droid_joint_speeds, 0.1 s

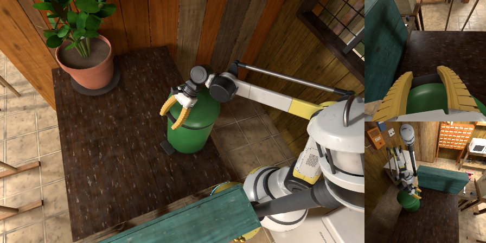R joints -33 21 106 35 80 103, 457 456 358, -17 57 -81, 96 29 0, 66. Torso joints 216. Camera 49 612 1157, 42 -23 -88, -36 -93 7

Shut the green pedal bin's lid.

[0.00, 0.01, 0.04, 0.00, 0.00, 0.00, 0.48, 0.000]
